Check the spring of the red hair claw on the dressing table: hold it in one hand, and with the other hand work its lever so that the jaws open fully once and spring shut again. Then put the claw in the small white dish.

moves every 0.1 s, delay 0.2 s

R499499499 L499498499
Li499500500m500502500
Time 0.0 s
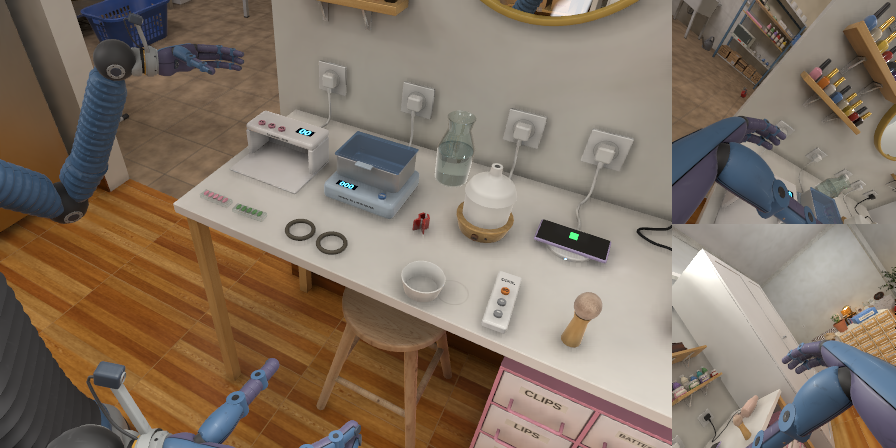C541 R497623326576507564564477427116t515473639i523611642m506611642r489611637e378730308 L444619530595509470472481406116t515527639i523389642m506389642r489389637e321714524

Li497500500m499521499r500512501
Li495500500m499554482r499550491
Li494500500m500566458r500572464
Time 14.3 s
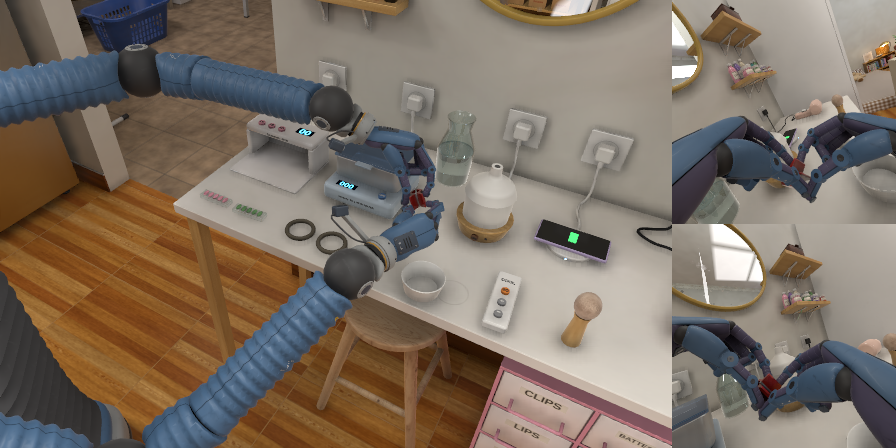C541 R546657447526530592590459488017t516518645i515564641m506536579r491531568e420700337 L546651452537585463408540499017t516484645i515441643m507463567r490464558e394621528

R499498501t500521499i502478492r500501496
Rt500521498m500500496r500501497 Lt500495500i501506498
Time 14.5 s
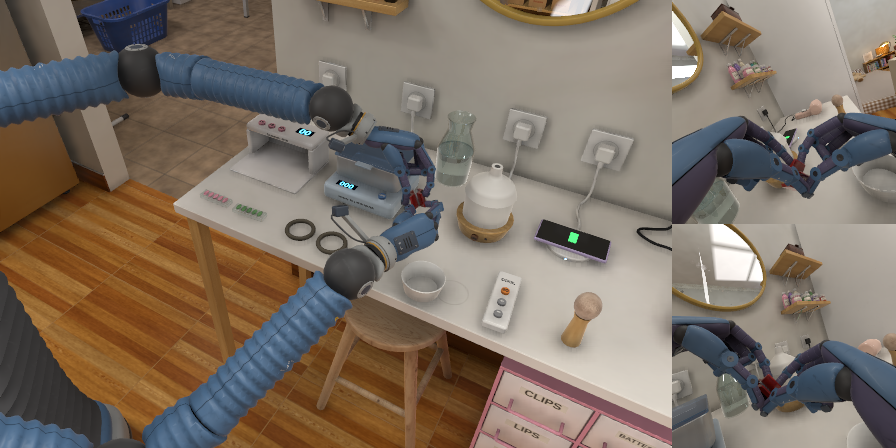C541 R546657448526530592590459488010t516523646i516560641m506537577r491532565e420700337 L546651452537585463408540499017t516484645i515441643m507463567r490464558e394621528

Rr500501497 Lt500497500i501503499m500501500r500500501
R499498500m500500496r500501497 Lt500496500i500504498m500501501r501501502
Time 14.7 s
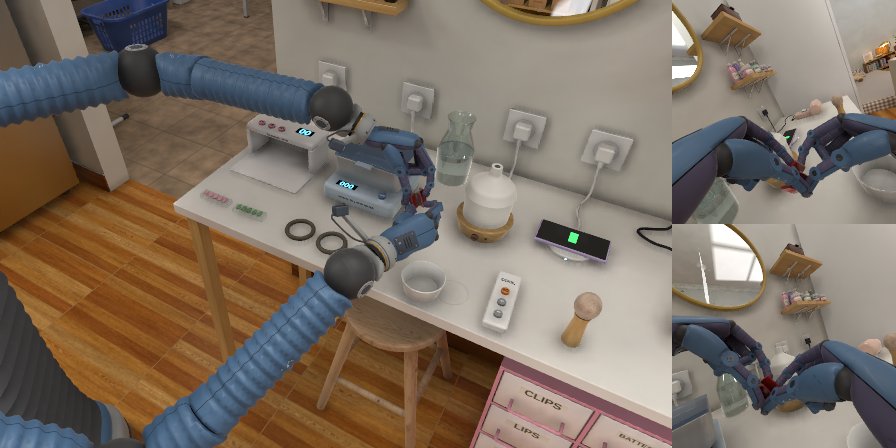C541 R546657448526530592590459488010t516524646i516560640m506537577r491533564e420700337 L546651452537585463408540500017t516484645i515442642m507463567r490464558e394621528

Lt500496500i500503499m500501502
Rm500500496r500501498 Lr500501502
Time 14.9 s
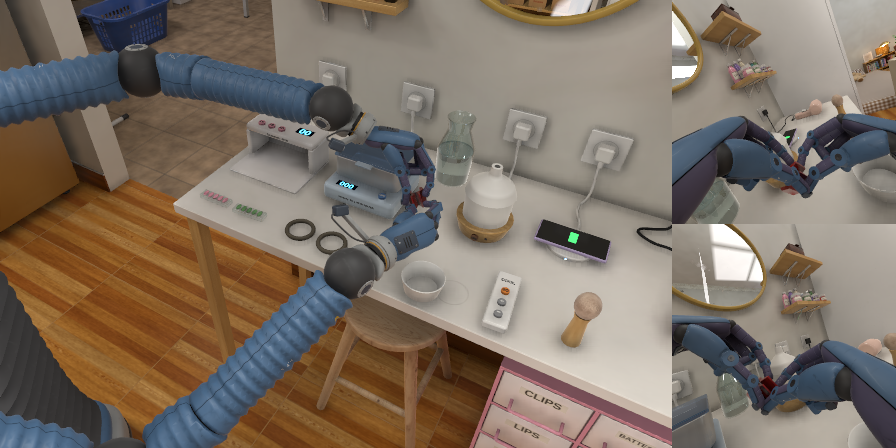C541 R546657448526530592590459488010t516524645i516559641m506538575r491533561e420700337 L546651452537585463408540499018t516485645i515442642m506463567r490464559e394621528

Lm500501502
Rt500516500i501486495
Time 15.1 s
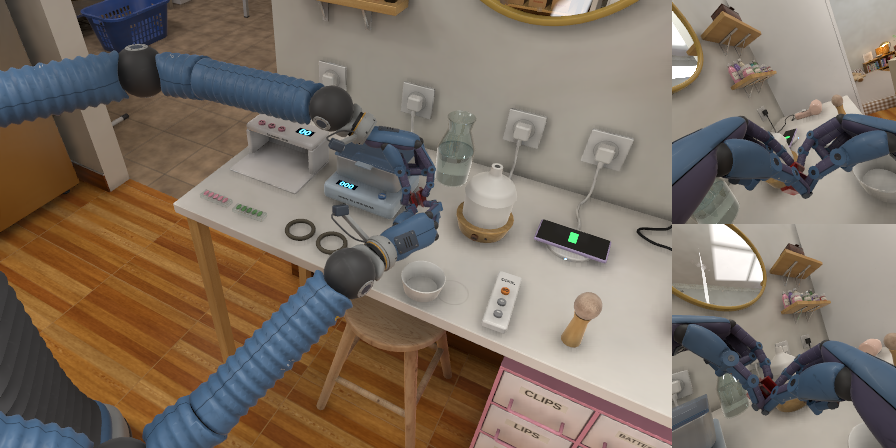C541 R546657448526530592590459488010t516524645i516559641m506538574r491534559e420700337 L546651452537585463408540499018t516485644i515442642m506463568r491465560e394621528

Rt500505500i500495498m500500501 Lm500501502r500501501
Rt500499500i501500500r500499501
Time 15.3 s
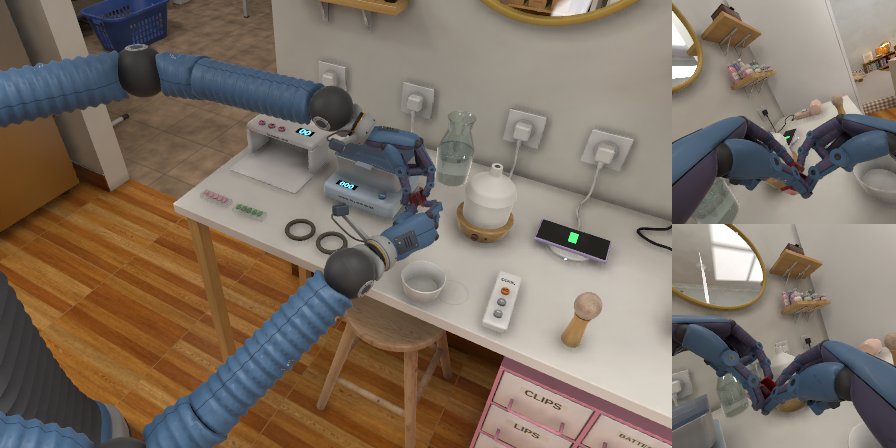C541 R546657448526530592590459488010t516524645i516559641m506538573r491534559e420700337 L546651452537585463408540499018t516485644i515442642m506463568r491466561e394621528

Ri501500500
Rt500499500
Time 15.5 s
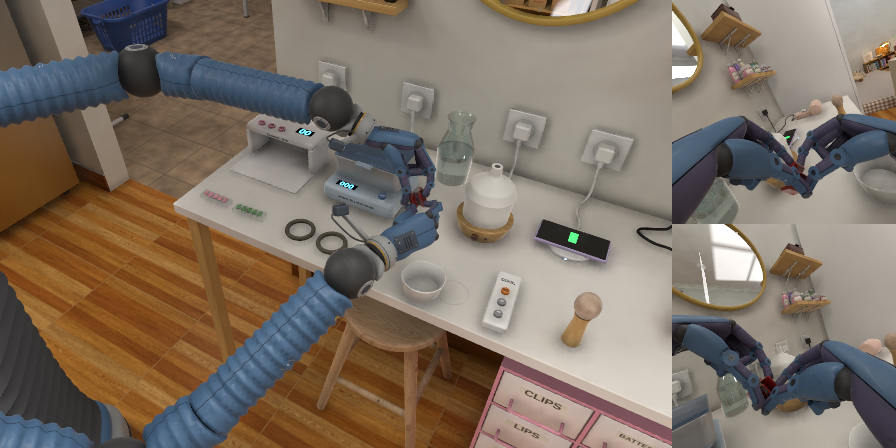C541 R546657448526530592590459488011t516523645i515560641m506538573r491535559e420700337 L546651452537585463408540499018t516485644i515441642m506463569r491466561e394621528

Ri500497499
Rt500499500i500499498
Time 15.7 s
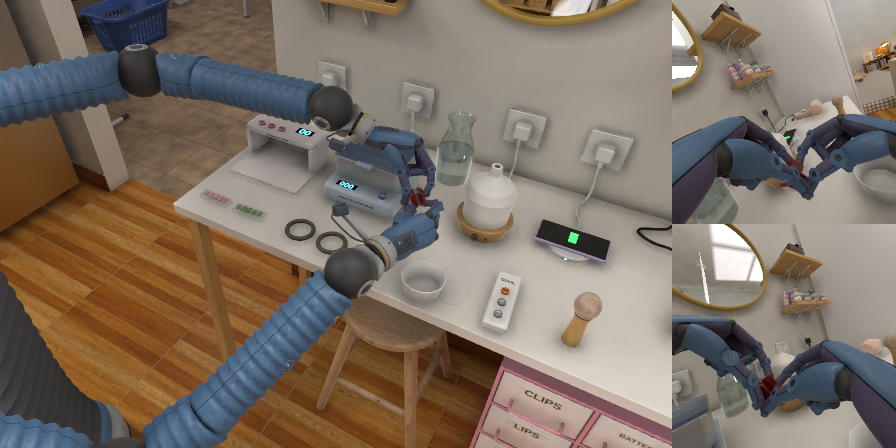C541 R546657448526530592590459488015t516521645i516564642m506538573r491534559e420700337 L546651452537585463408540499018t516485644i515441643m506464570r491467562e394621528

Rt500493500i500504499m500499502r500499503
Rt499489500i499509500m500500502r500498507 Li501505498
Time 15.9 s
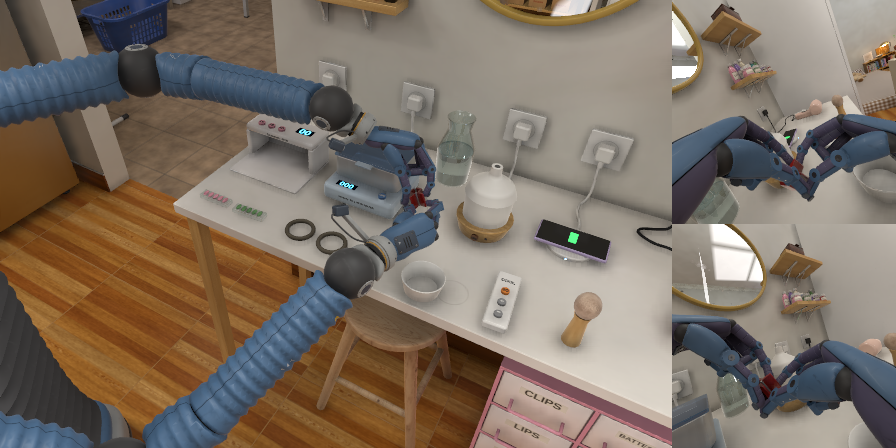C541 R546657448526530592590459488016t516520644i516564642m506538573r491534559e420700337 L546651452537585463408540499018t516485644i515440643m506464570r491467562e394621528

Rt499489499i499509500m501500502r500499507
Rt498492499i499504501m501500502r500499506 Lt500494500i501506498r500499500
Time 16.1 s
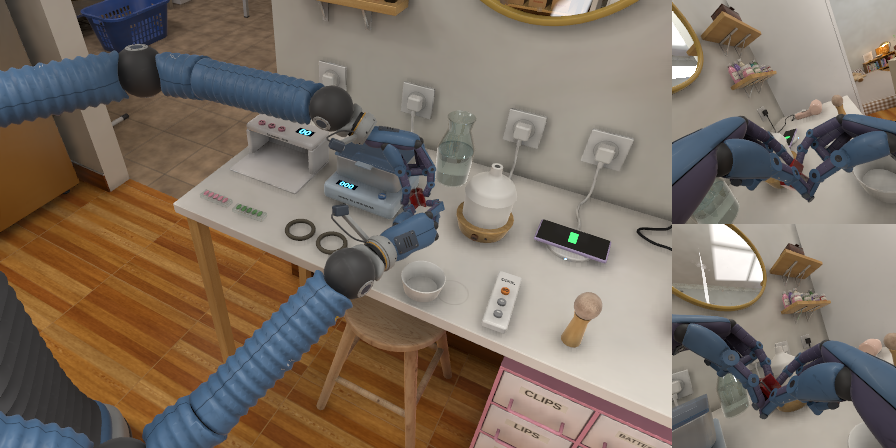C541 R546657448526530592590459488018t516518645i516565641m506537574r491533560e420700337 L546651452537585463408540499018t516485644i515440643m506464570r491467562e394621528

Rt499499500i500499501r500500504 Lm501501500r500499499
Rt500502500m500499502 Li500507498
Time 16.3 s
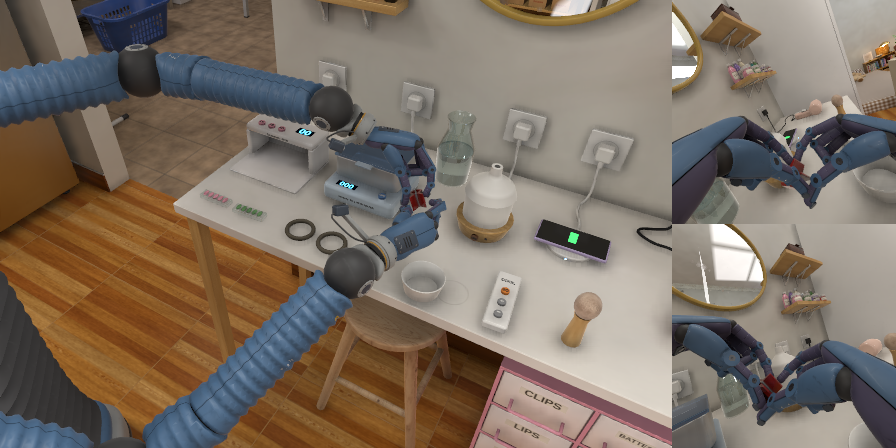C541 R546657448526530592590459488030t515510644i515572641m506537575r491532566e420700337 L546651452537585463408540500018t516485644i515441642m506464570r491467562e394621528

Rt500503500i500499500 Lt499495501
R499498498r500500501 Li501508498m500500499r500500499
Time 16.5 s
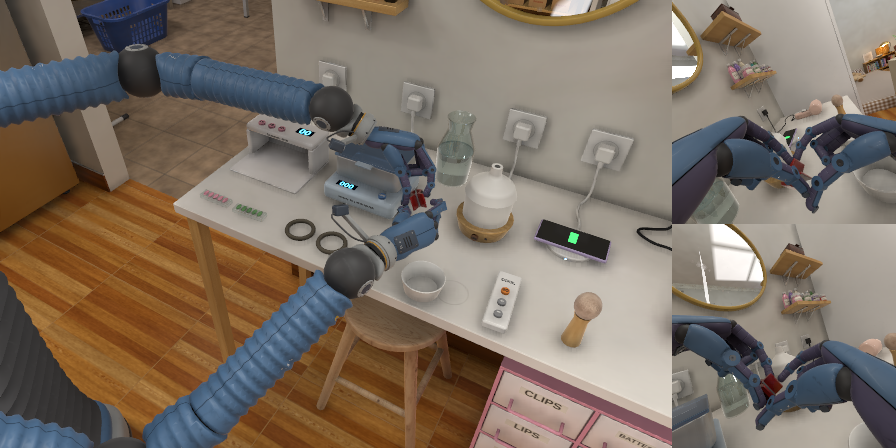C541 R546657448526530592590459488033t515507644i515573642m507537576r491531569e420700337 L546651452537585463408540499017t517484644i515440643m506464570r491466561e394621528

R497495490 Lt498494501
R495491480e503500480 Lt498493500
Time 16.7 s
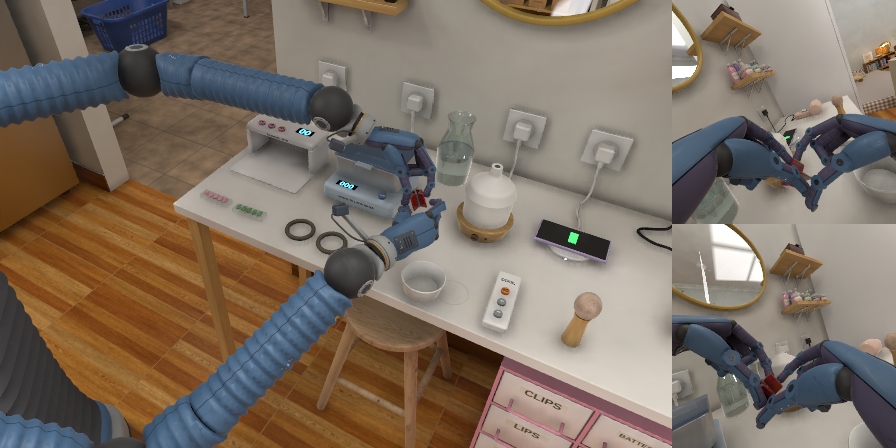C541 R546657448526530592590459488030t515509644i515572642m507537577r491532570e420700337 L546651452537585463408540499017t517485645i514441642m507464569r491466561e394621528

R490487468m500499501e503500466 Lm500500499r500499499
R484485460e498503460 L499498498501500500500m500500498
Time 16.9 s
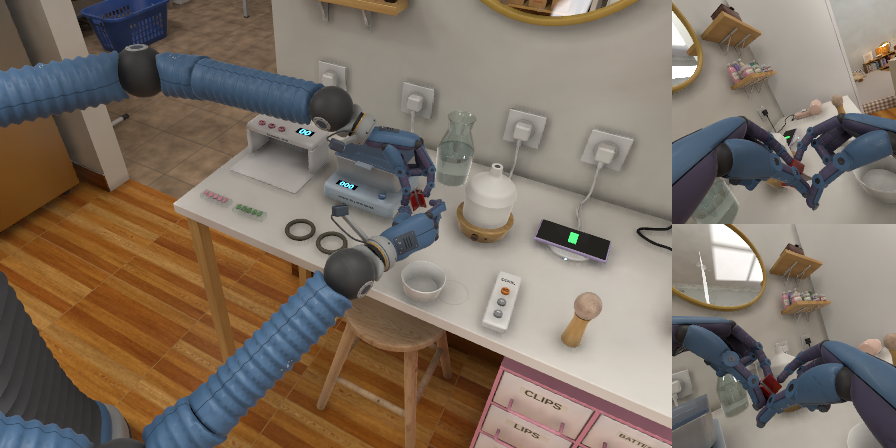C541 R546656447526530592590459488030t515510644i515572642m507537577r491532570e419700336 L546651452537585463408540499017t517485645i515441643m507464569r491466560e394621528

R477485457 L500499492503502501500r500499499
R472487460m500499501 L500502485505504503500t500492501i501508497
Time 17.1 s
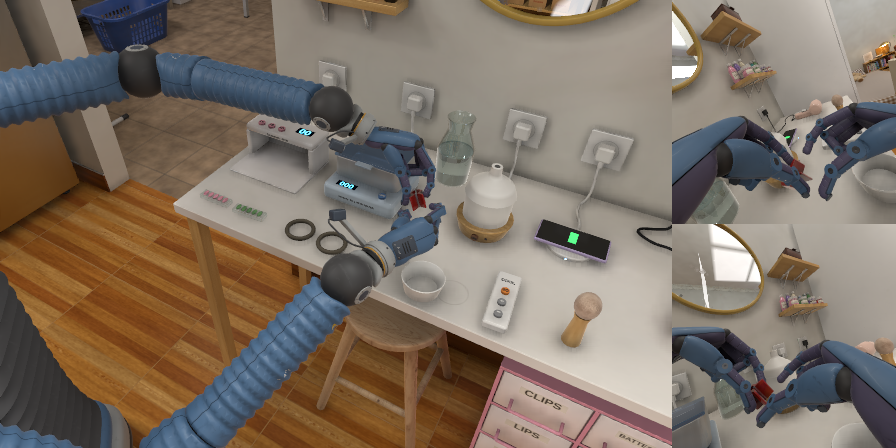C541 R544654441526530592590459487030t515510644i515572642m507537577r491532570e420701330 L546651452537585463408540499018t516484645i515441643m506463569r491465560e394622528

R470490462 L501505476508506506500i501509497r500500499
R469490463 L502505469511507507500m501500498
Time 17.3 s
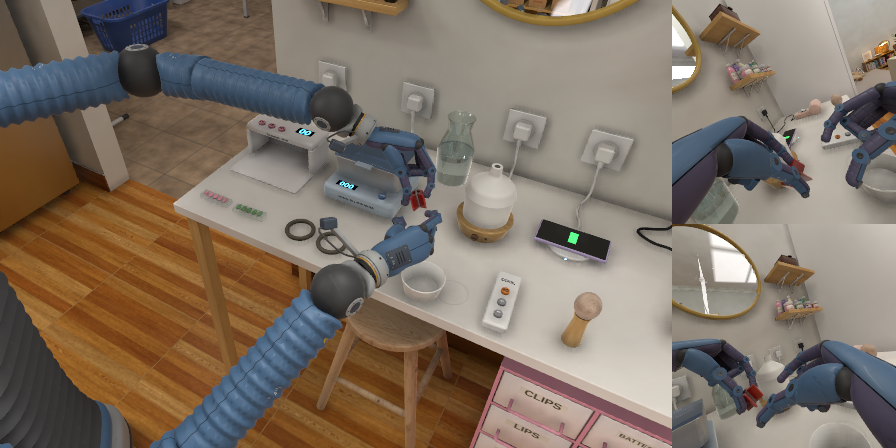C541 R540651431527530592590459487030t515510644i515572642m507537577r491532570e418703321 L546651451536586464408539501018t516484644i515441643m506463568r491465559e395621527

R467490463m500499501 L503506466512508507500
R466490464 L502508466512509507500t499491500e525491462
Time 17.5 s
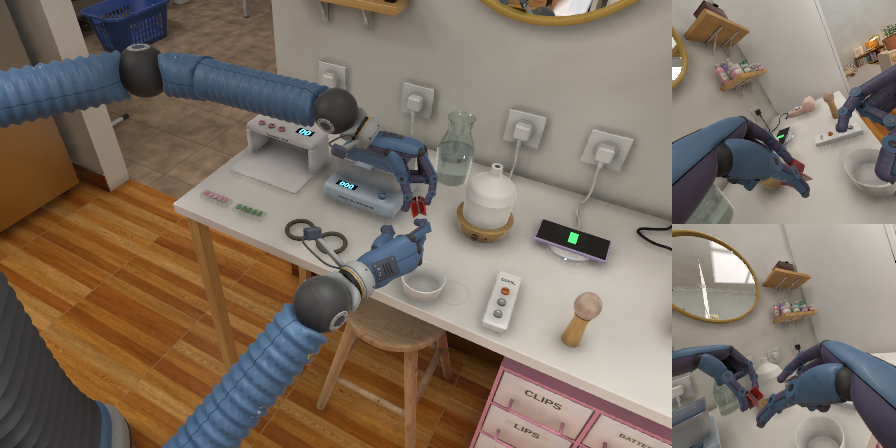C541 R532649422527530591590459487029t515510644i515572642m506537577r491532570e412707311 L546654445530590469406534509017t516484645i515441643m506463568r491465558e400618520

R466491465 L502507467512509507500i501510496m500500498e524491460
R466491465m500499501 L502507467513509507500i501511496e523493457
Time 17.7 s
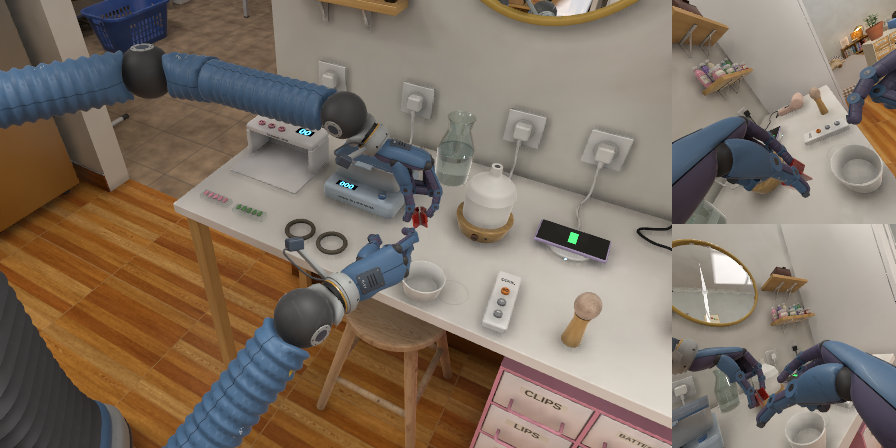C541 R527648416527530591590459487029t515510644i515572642m506537577r491532570e410709308 L546655440525593474406529515017t516484645i515441643m507463568r491465558e402617517

R466490465 L502508467512508508500t499490501e521496454
R467491466 L502507468512508507500r500499499e521497452
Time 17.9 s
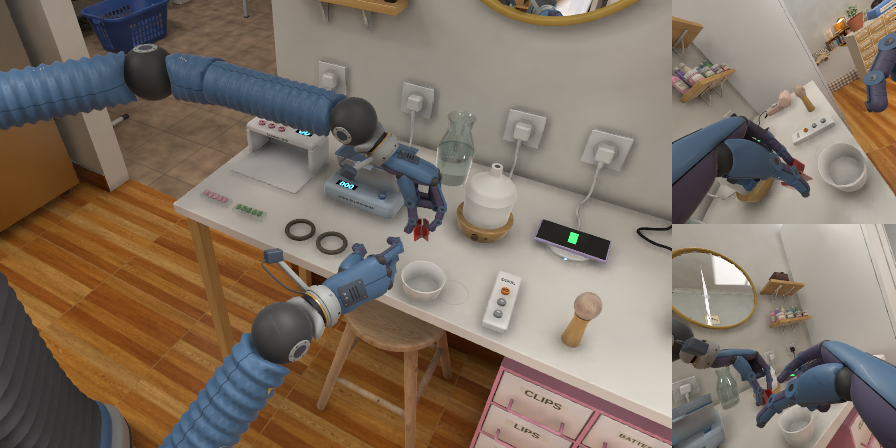C541 R518646406527530592590459487029t515510644i515572642m506536578r491532570e403712297 L547658432517597482406521526017t516484644i515441643m507463568r491465558e409613506

R471492472m500499501 L501506472510507506500e518499456
R477494479 L500505479508506505500
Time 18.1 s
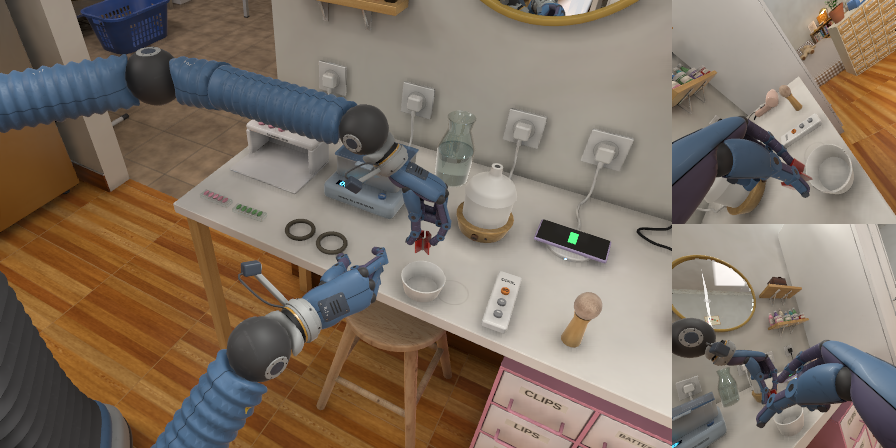C541 R513645400527530591590459487029t515510644i515572642m506536578r491532570e401713294 L547660427511599488406515532017t516484644i515441643m507463567r491465558e411613501

R487496489 L499502490
R495496497 L499498497
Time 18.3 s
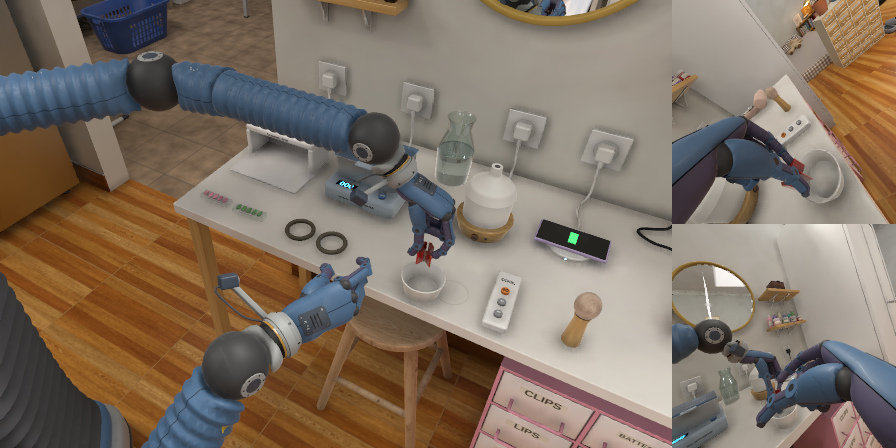C541 R507643394527530592590459487029t515510644i515572642m506536578r491532570e397713287 L547662421506600495408508538017t516484645i515441643m507463567r491464557e415611493

Rm500499501
R499498501 L499498501500500500500
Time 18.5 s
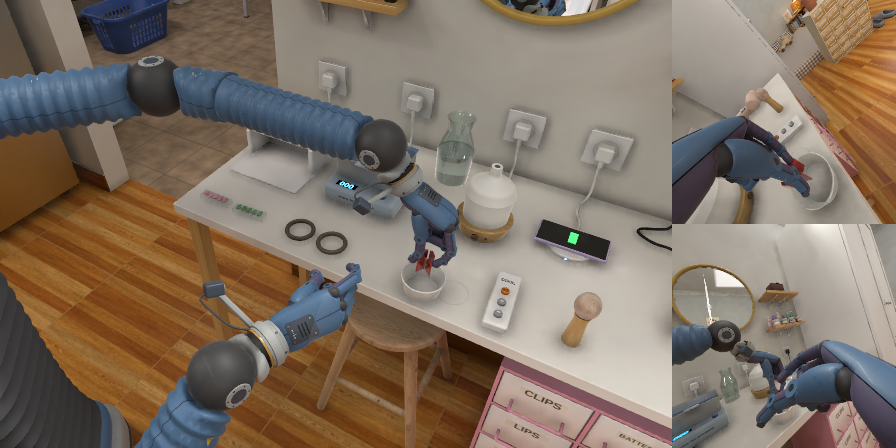C541 R504643390526530592590459487029t515510644i515572642m506536578r491532570e395713284 L547663418504600499409504540017t516484645i515441643m507463567r491464557e416611489

hold
L498498500
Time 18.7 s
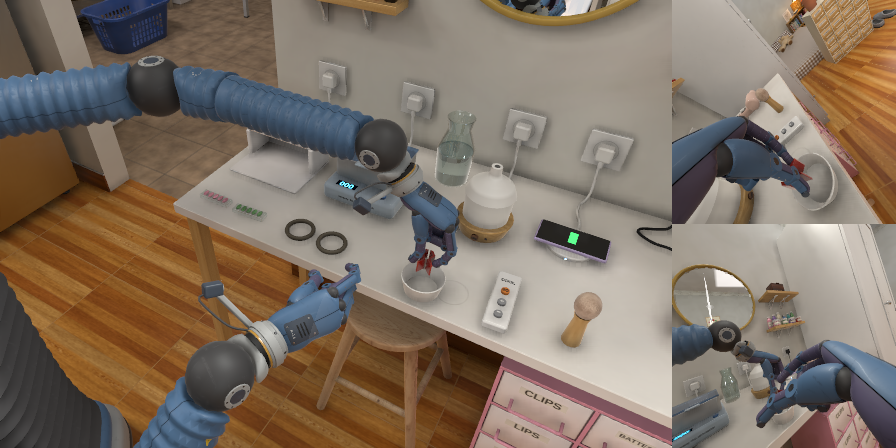C541 R504642391526530592590459487029t515510644i515572642m506536578r491532570e395713284 L548663418504600499409504541017t516484645i515441643m507463567r491464557e416611488

R499498501m500499501
R499498502
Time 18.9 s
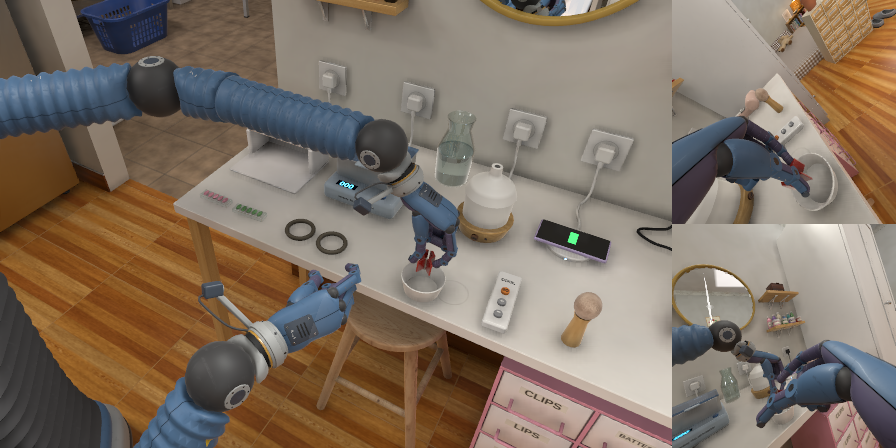C541 R504643390526530592590459487029t515510644i515572642m506536578r491532570e395713284 L548663418504600499409504541017t516484645i515441643m507463567r491464557e416611488

R499498502
L499498500
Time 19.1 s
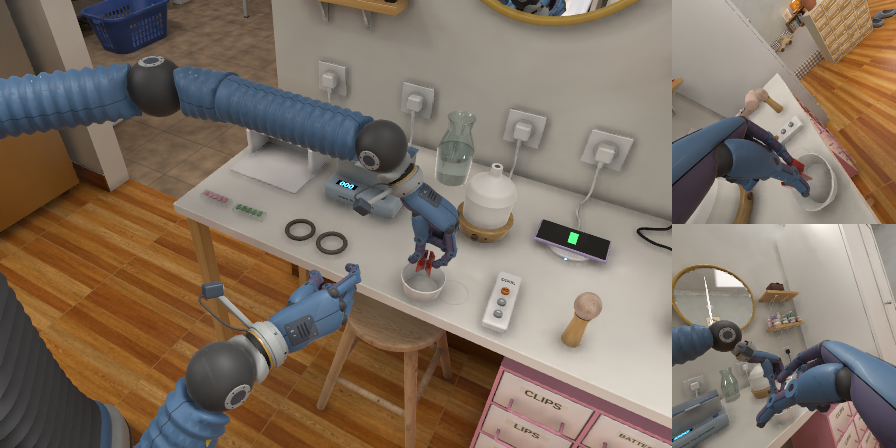C541 R504643390526530592590459488029t515510644i515572642m506536578r491532570e395713284 L547663418504600499409504540017t516484645i515441643m507463567r491464557e416611488

hold
R499498501
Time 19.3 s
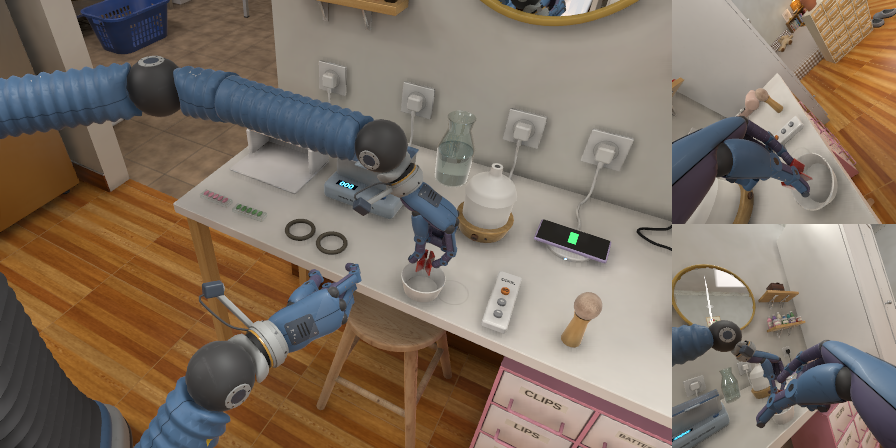C541 R504643391526530592590459488029t515510644i515572642m506536578r491532570e395713284 L547663418504600499409504540017t516484645i515441643m507463567r491464557e416611488

hold
L499499501499500500500
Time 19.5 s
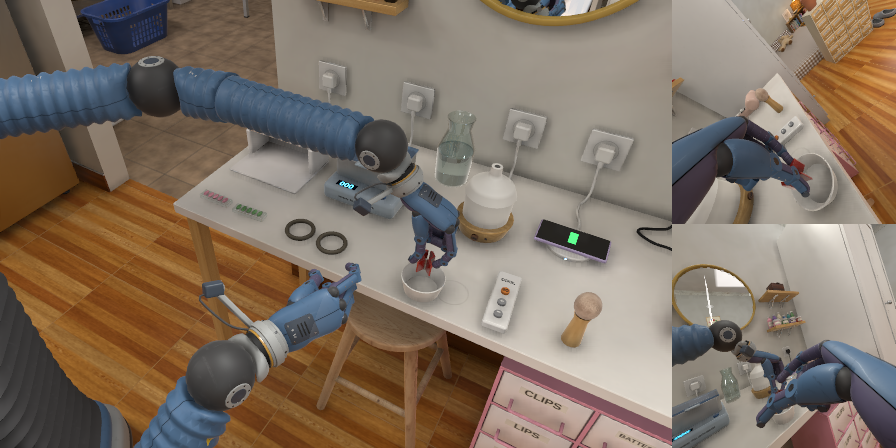C541 R504643391526530592590459488029t515510644i515572642m506536578r491532570e395713284 L548663418504600499409504540017t516484645i515441643m507463567r491464557e416611488

L499501502496500499500
L500508502495500499500
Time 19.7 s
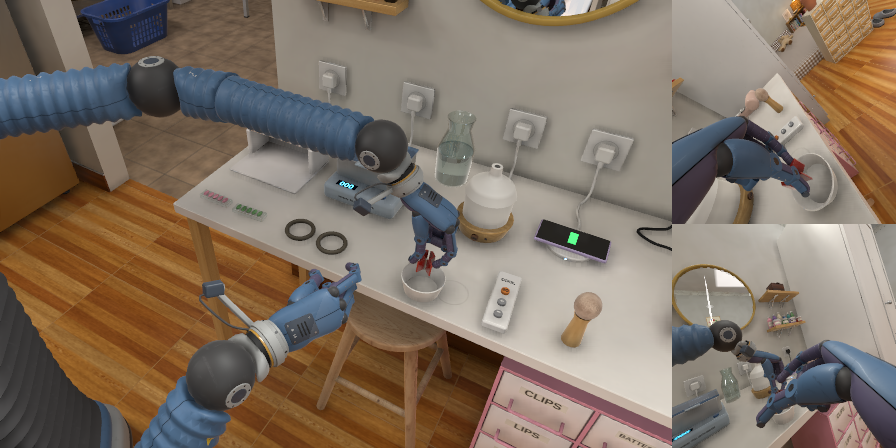C541 R504643391526530592590459488029t515510644i515572642m506536578r491532570e395713284 L548663418504600499409504540017t516484645i515441643m507463567r491464557e416611488

L499517503496500499500
L499521501
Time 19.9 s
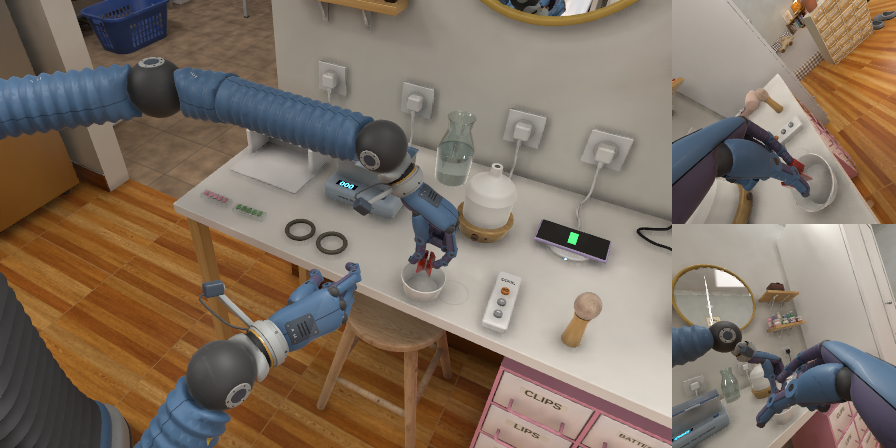C541 R504643391526530592590459488029t515510644i515572642m506536578r491532570e395713284 L548663418504600497409505540017t516484645i515441643m507463567r491464557e416612489

L499520501
L499515500e503510492
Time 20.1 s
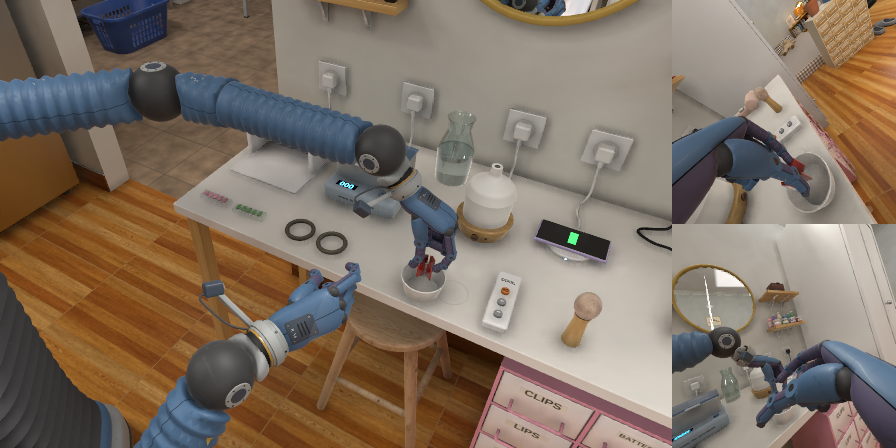C541 R504643391526530592590459488029t515510644i515572642m506536578r491532570e395713284 L548667418505600494409507540017t516484645i515441643m507463567r491464557e416616490

L498509500
L498504500
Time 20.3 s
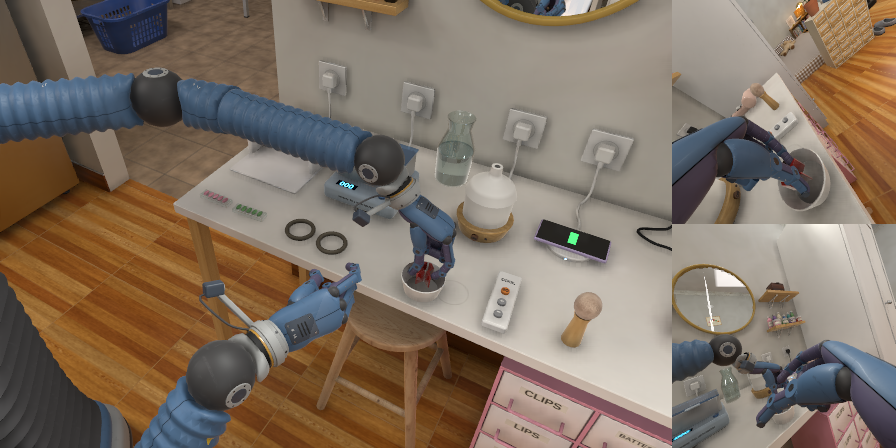C541 R504643391526530592590459488029t515510644i515572642m506536578r491532570e395713284 L548672418505600493409507540017t516484645i515441643m507463567r491464557e416619490

hold
L499499501
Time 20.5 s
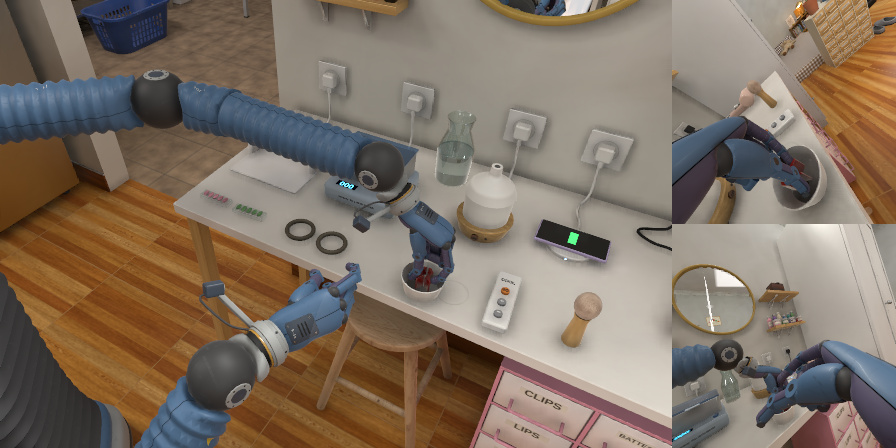C541 R504642391526530592590459488029t515510644i515572642m506536578r491532570e395713284 L548675418505600494409507540017t516484645i515441643m507463567r491464557e415619490

hold
hold
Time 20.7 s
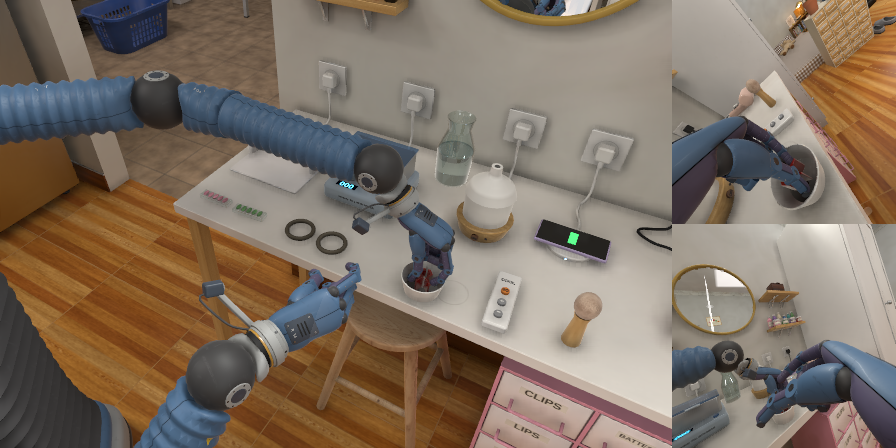C541 R504642391526530592590459488029t515510644i515572642m506536578r491532570e395713284 L548675418505600494409507540017t516484645i515441643m507463567r491464557e415620490

hold
hold
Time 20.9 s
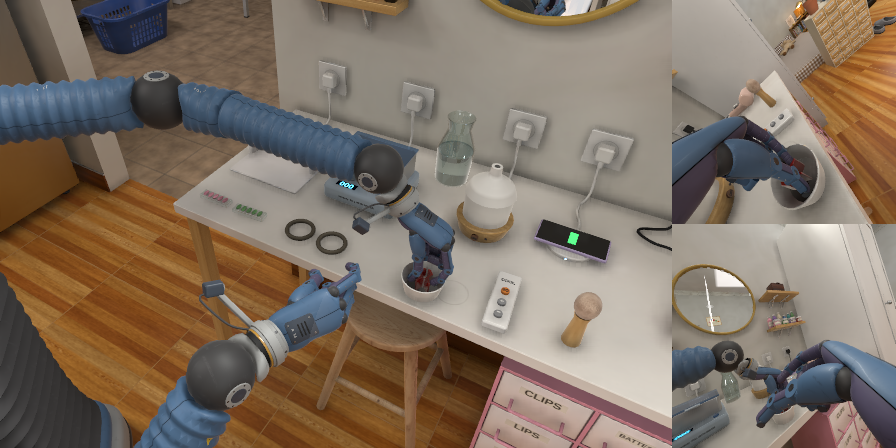C541 R504643391526530592590459488029t515510644i515572642m506536578r491532570e395713284 L548675418505600493409507540017t516484645i515441643m507463567r491464557e415620490

L498498501
hold
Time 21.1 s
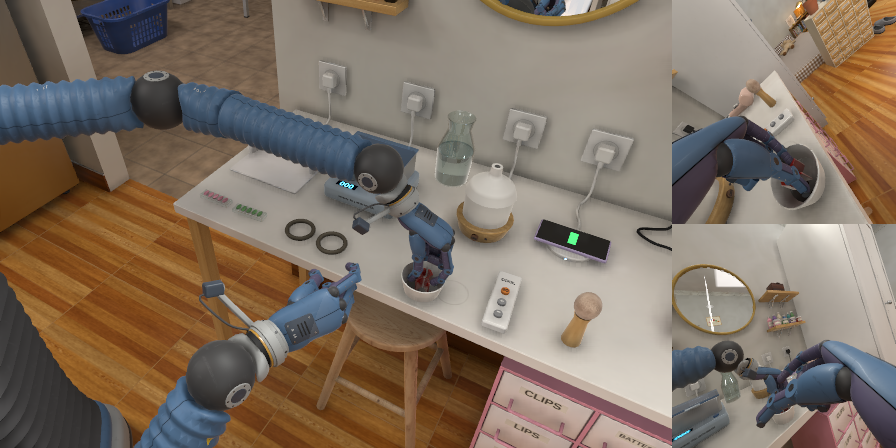C541 R504643391526530592590459488029t515510644i515572642m506536578r491532570e395713284 L548675418505600493409507540017t516484645i515441643m507463567r491464557e415620490

hold
hold
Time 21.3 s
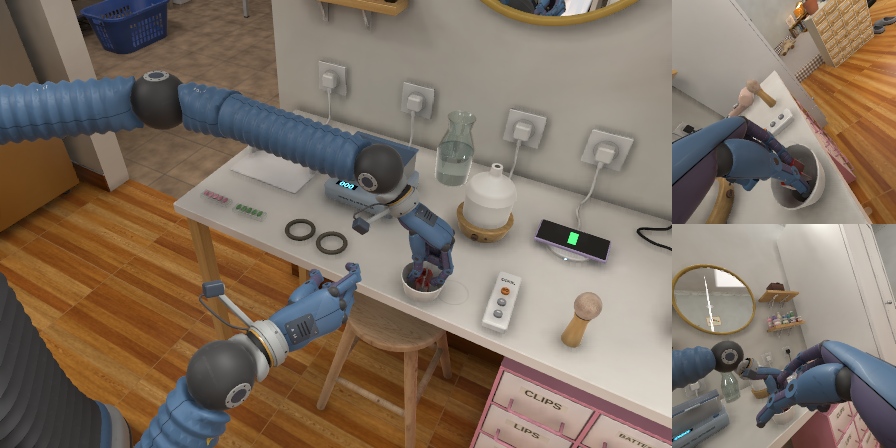C541 R504643391526530592590459488029t515510644i515572642m506536578r491532570e395713284 L548675418505600493409507540017t516484645i515441643m507463567r491464557e415620490

Lt500495500i501506498m500500499
Lt501500500i500501500m500500499
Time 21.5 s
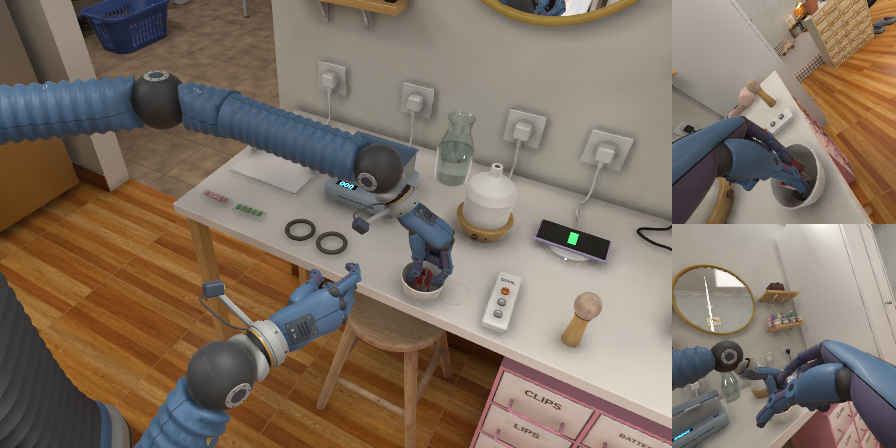C541 R504643391526530592590459488029t515510644i515572642m506536578r491532570e395713284 L548675418505600493409507540017t516484645i515441643m507463567r491464557e415620490

Lt500501500i500499500m500500499
Lm501500500
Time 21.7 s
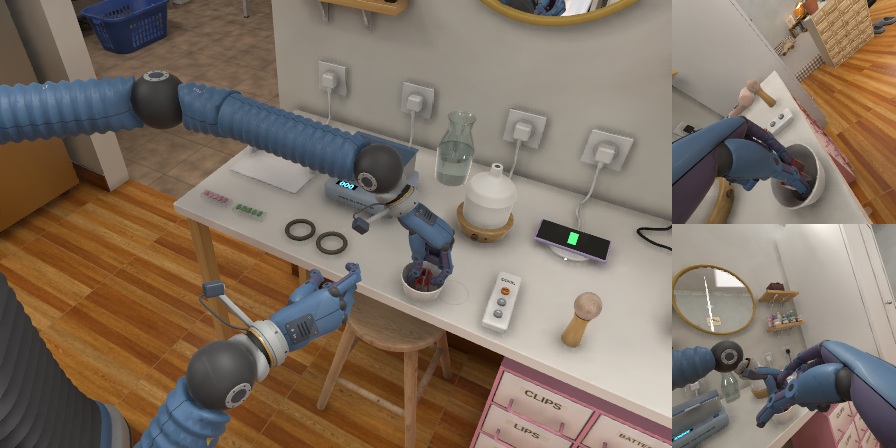C541 R504643391526530592590459488029t515510644i515572642m506536578r491532570e395713284 L548675418505600494409507540018t516484645i515441643m506463567r491464557e415620490

Lt499500500i500499499m501500500
Lt499501500i500499500m500501500
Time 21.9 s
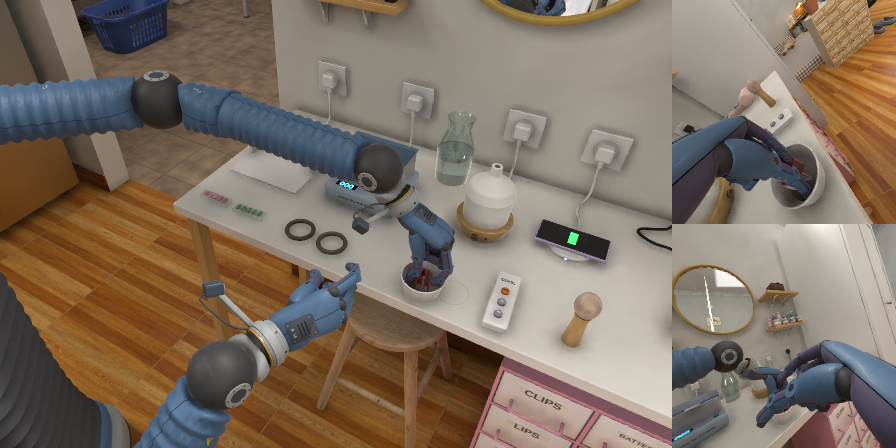C541 R504643391526530592590459488029t515510644i515572642m506536578r491532570e395713284 L548675418505600494409507540019t517485645i515440643m506463567r491464557e415620490

Lt499502500i500498500m499500500
Lt499502500
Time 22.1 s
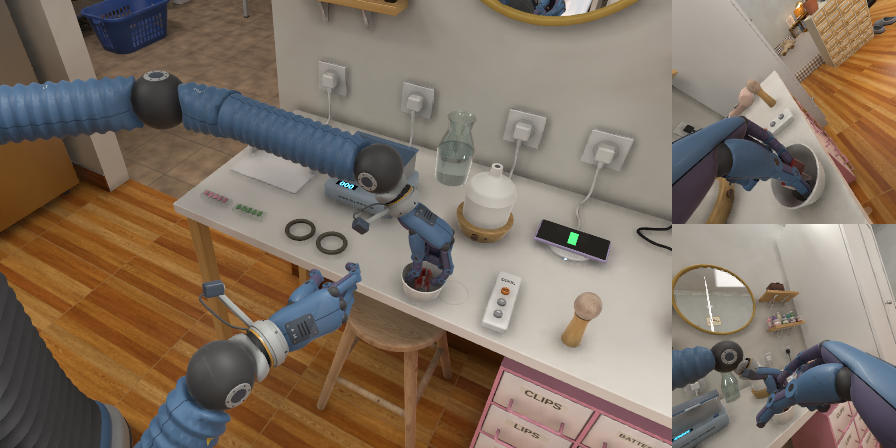C541 R504643391526530592590459488029t515510644i515572642m506536578r491532570e395713284 L548675418505600494409507540020t517486645i515439643m507463567r491464557e415620490

L498494501
L498488501
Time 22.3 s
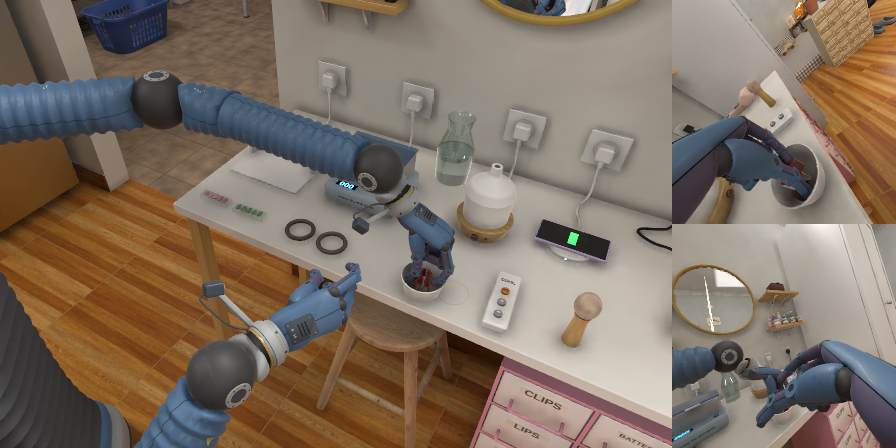C541 R504643391526530592590459488029t515510644i515572642m506536578r491532570e395713284 L548675418505600494409507540021t517487645i515438643m506463567r491464557e415620490

L499475501i500499500m501501502r500501502
L499459500t499499500i500496500m501500502r500503507
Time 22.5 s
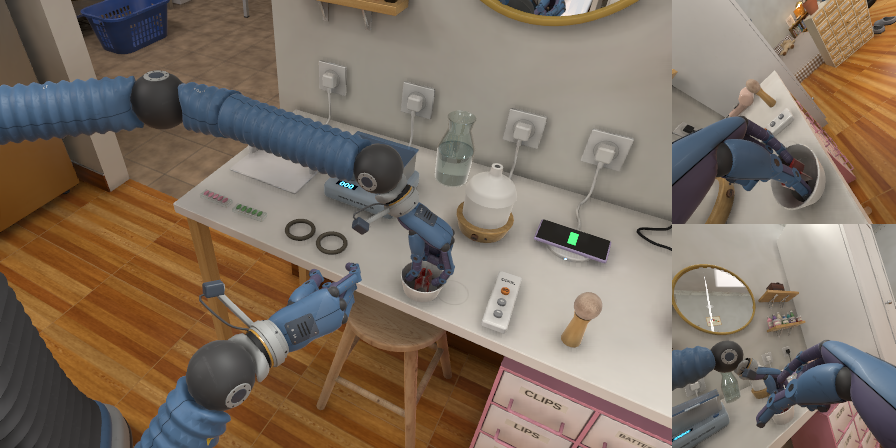C541 R504643391526530592590459488029t515510644i515572642m506536578r491532570e395713284 L548674419505600494409507540023t516487645i515437643m506463567r491464557e415619490

L492449501499500497500m501503506r501504508e498477507
L480451502499500492500t499498500m500501505r500503508
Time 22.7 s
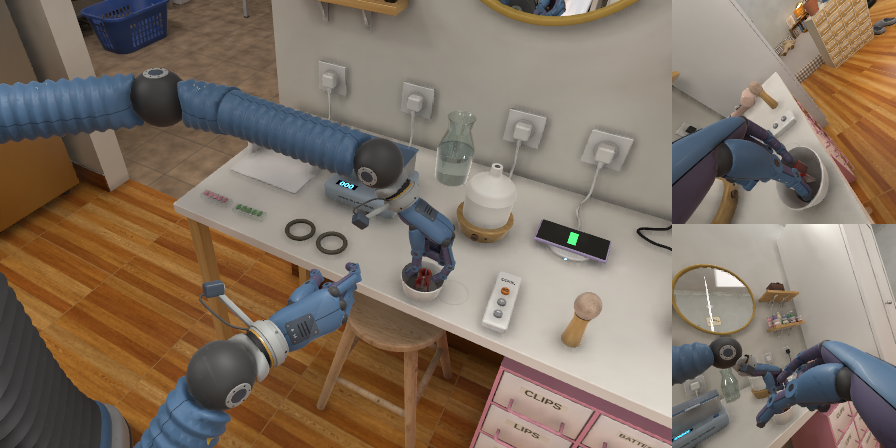C541 R504643391526530592590459488029t515510644i515572642m506536578r491532570e395713284 L548671419505600493409507540023t516488645i515437643m506463568r491464558e415618490

L471458506499500487500t499497500m500502509r500501506
L464467506498500484500
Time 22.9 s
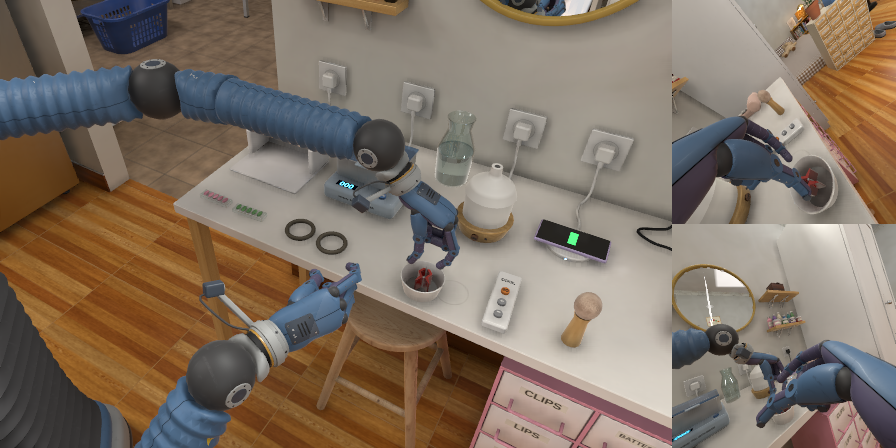C541 R504642391526530592590459488029t515510644i515572642m506536578r491532570e395713284 L546658418508599493409510540024t516487645i515433643m507464571r491468565e413609497

R499498501 L465474505497500484500t498497500m500501506r500500502
R499498501 L469480503498501487500m500501504e480497534
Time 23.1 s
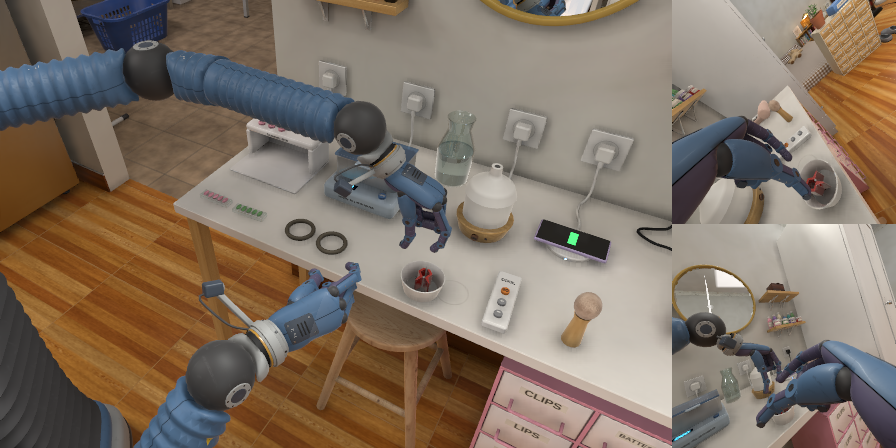C541 R504642391526530592590459488029t515510644i515572642m506536578r491532570e395713284 L540650420519598493411520540022t516486645i515433643m507465575r491468569e407606508

L479486501499501492500i500501500m500501504
L490492500499500496500m500501504r500500501
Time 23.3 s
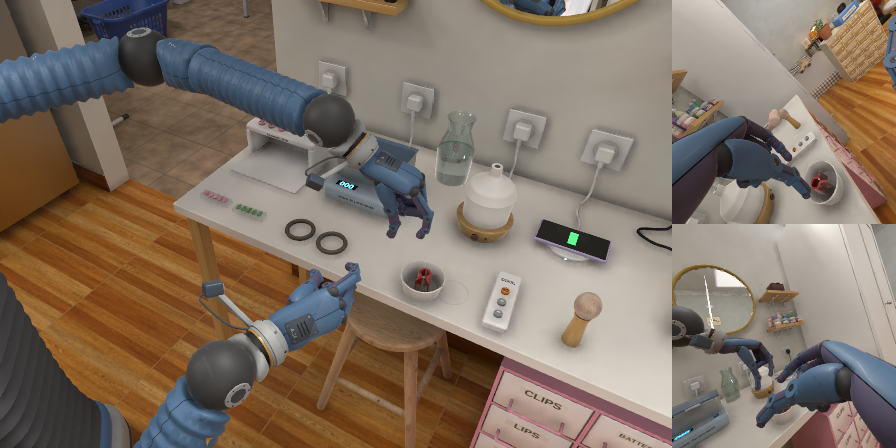C541 R504642391526530592590459488029t515510644i515572642m506536578r491532570e395713284 L535646420528596491413529539022t517486645i515433643m506465576r491468570e405606513

R499499500
Lm500500502
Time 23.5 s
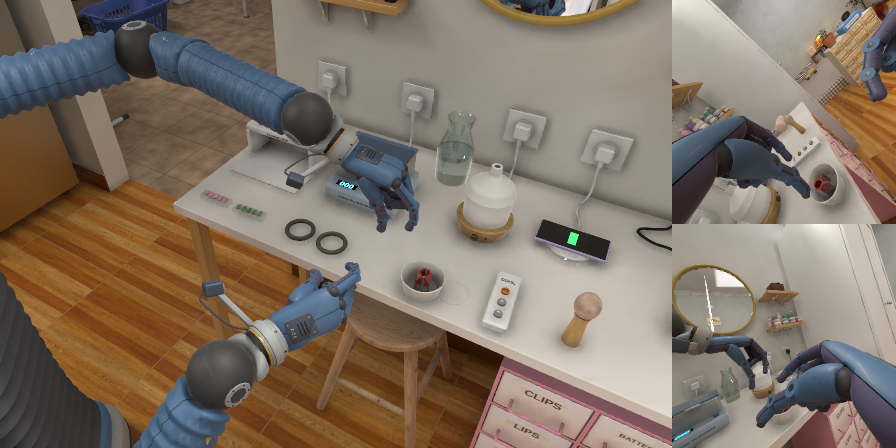C541 R504642391526530592590459488029t515510644i515572642m506536578r491532570e395713284 L530642420535593490416536540021t516485645i515434643m506465577r491468570e401605519

Lm500500502
hold
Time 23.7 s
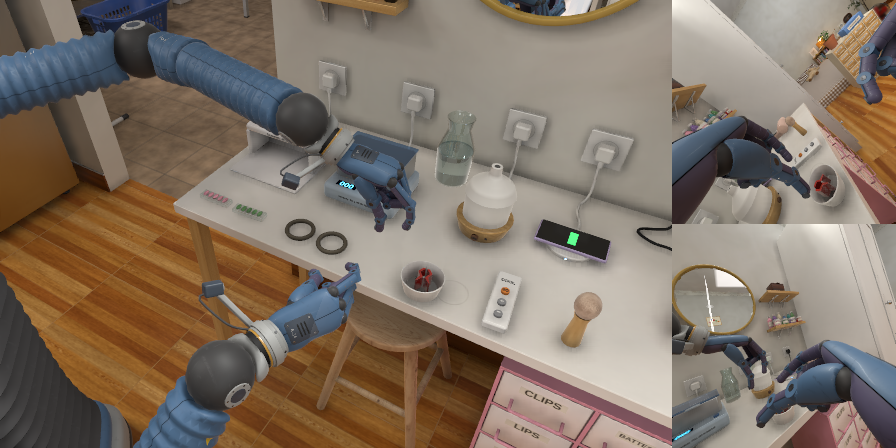C541 R504643391526530592590459488029t515510644i515572642m506536578r491532570e395713284 L530643420535593490416536539021t516485645i515434643m506465578r491468571e401606519

L499498501
R499498501 L499498501
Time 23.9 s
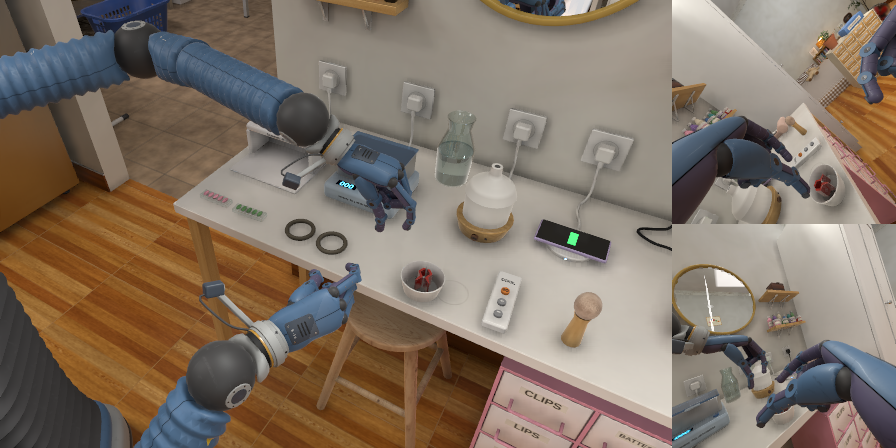C541 R504643391526530592590459488029t515510644i515572642m506536578r491532570e395713284 L530643420535593490415536539020t516485645i515434643m506465578r491468571e401605519

R499498501
hold
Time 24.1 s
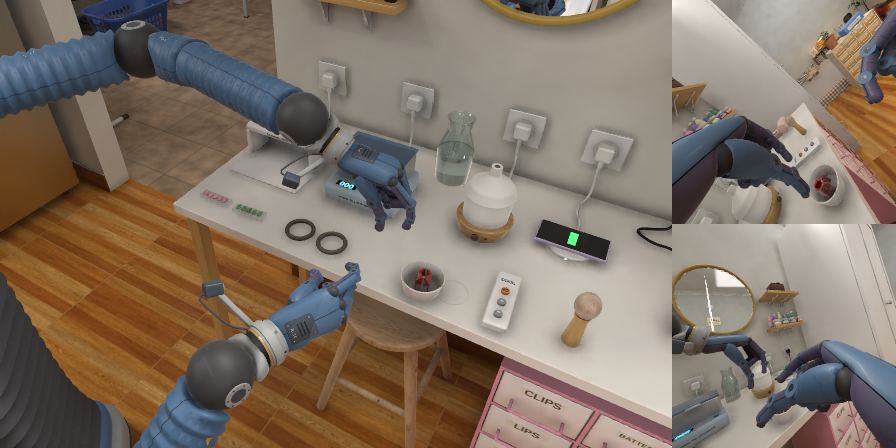C541 R504643391526530592590459488029t515510644i515572642m506536578r491532570e395713284 L530643420535593490415536539020t516485645i515434643m506465578r491468571e401605519

hold
hold
